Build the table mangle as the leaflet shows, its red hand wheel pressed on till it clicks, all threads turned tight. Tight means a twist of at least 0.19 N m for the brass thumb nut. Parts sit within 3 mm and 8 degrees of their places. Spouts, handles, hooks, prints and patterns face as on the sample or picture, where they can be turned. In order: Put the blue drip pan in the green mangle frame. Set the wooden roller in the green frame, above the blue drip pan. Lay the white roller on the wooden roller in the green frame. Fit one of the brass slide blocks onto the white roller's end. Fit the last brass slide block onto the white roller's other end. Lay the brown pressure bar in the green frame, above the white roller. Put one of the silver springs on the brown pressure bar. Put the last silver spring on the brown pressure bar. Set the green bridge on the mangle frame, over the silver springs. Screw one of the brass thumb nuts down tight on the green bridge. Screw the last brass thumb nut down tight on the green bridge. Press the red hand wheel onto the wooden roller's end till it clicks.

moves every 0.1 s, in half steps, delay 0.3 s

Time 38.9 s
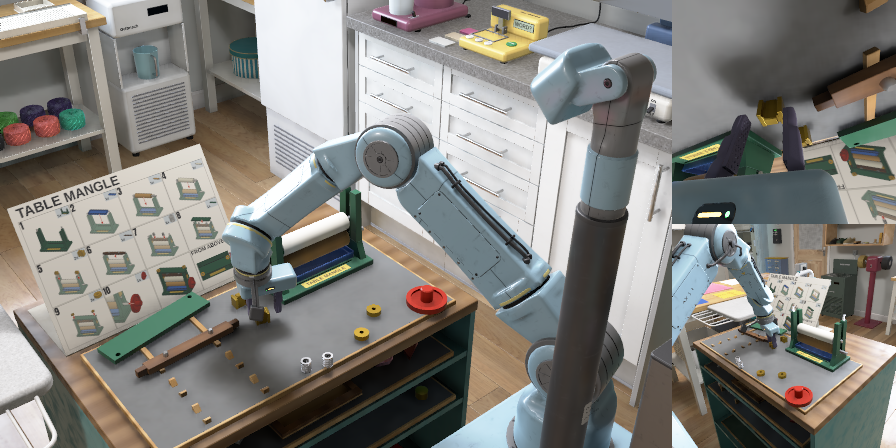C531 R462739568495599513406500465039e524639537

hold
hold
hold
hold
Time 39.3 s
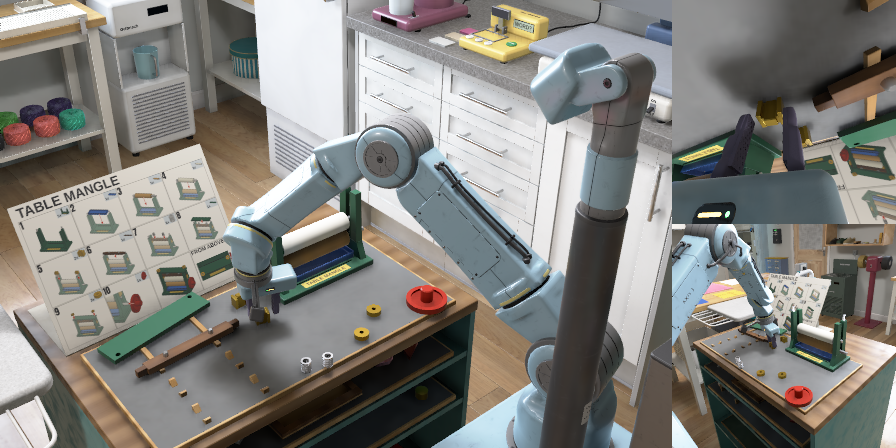C531 R461739568494599513406499465030e524639537

hold
hold
R500486500
R502468502
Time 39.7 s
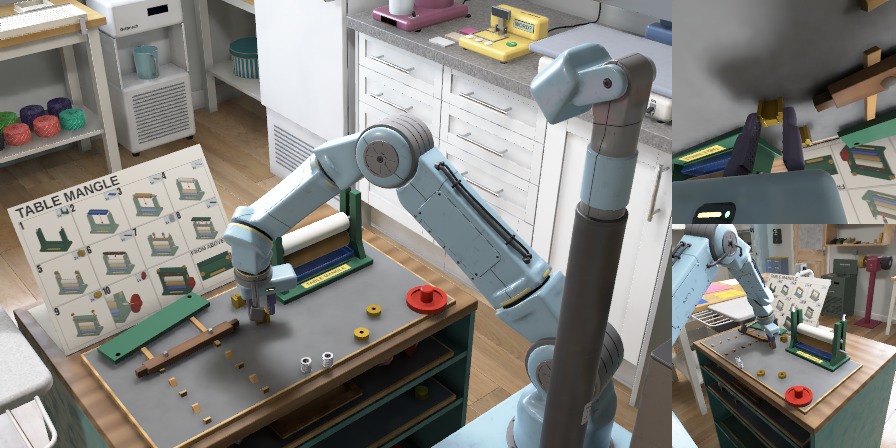C531 R462739568494599513406499465026e524639537

R509440507
R522420515500498500500
R543414530500494500500
R561424541500492498500
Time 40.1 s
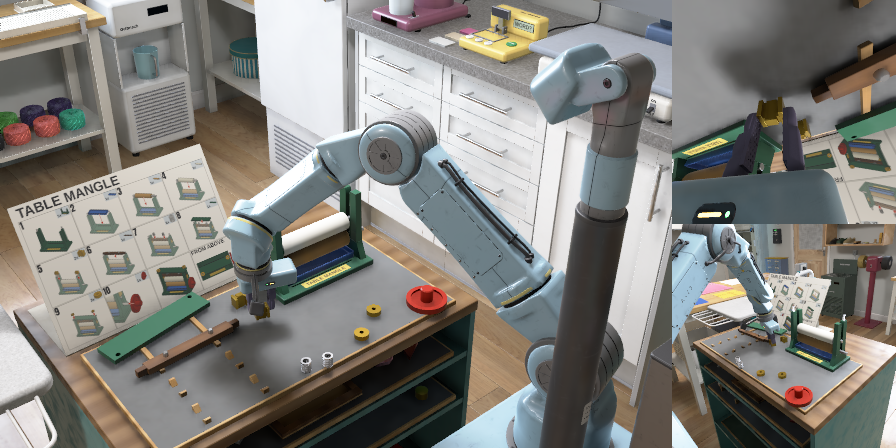C531 R462734568494599513406499465026e525638537

R574438552500490498500
R579448555500490500500
R583454556500490500500
R585458558500490500500
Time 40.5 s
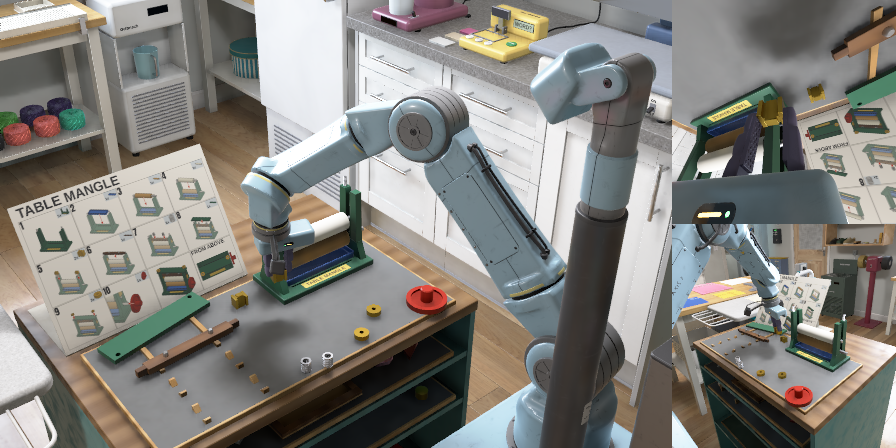C531 R472717575494599513408500461026e536628536

R585458558500490500500
R584458560500490500500
R584458560500490500500
R580460563500490500500e555492516
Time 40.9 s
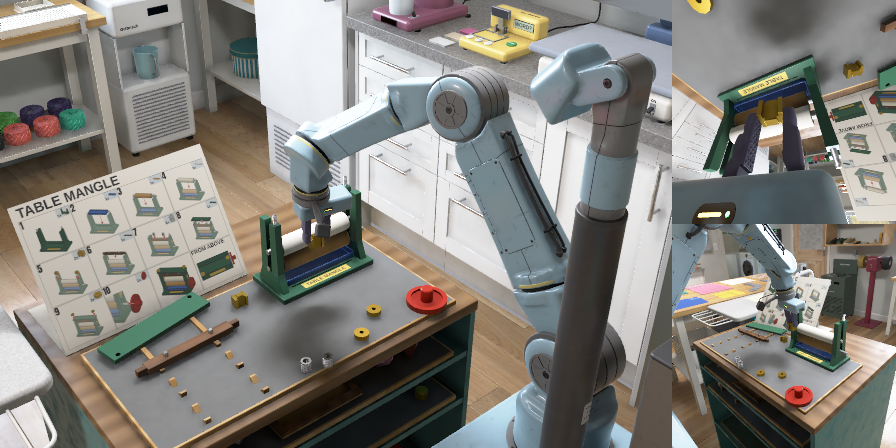C531 R490708588493599513411500454026e550621538

R569460573500490500500
R551464583500488500500
R509476590500488500500
R472492585500490500500
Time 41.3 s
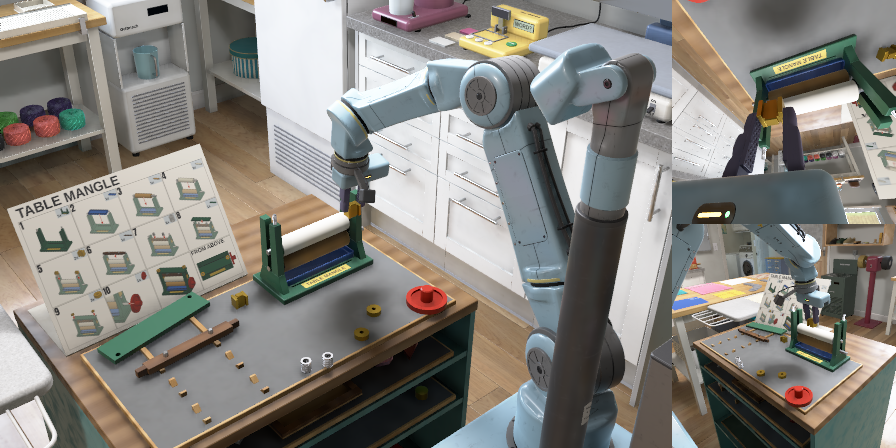C531 R510698603492599512416500446026e565618542

R461508564500492500500
R471512539500494500500
R486506516
hold
